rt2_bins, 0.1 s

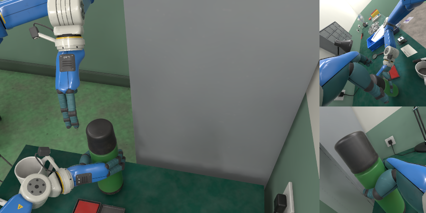R 504 -50 148, 25 92 -31, 97 -26 0, 51, tips 15 17 123, 21 82 124, 5 84 125. L 439 -51 332, 0 1 -100, -13 99 1, 96, tips 15 12 123, 21 -106 124, 4 -106 125. Camera 659 -627 909, -1 71 -71, 100 2 0

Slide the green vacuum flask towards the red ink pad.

0 117 129 127 128 128 131 159 128 128 128 128 128 128 128 128 128 128 125 124 128 128 112 0 128 128 128 128 128 128 128 128 128
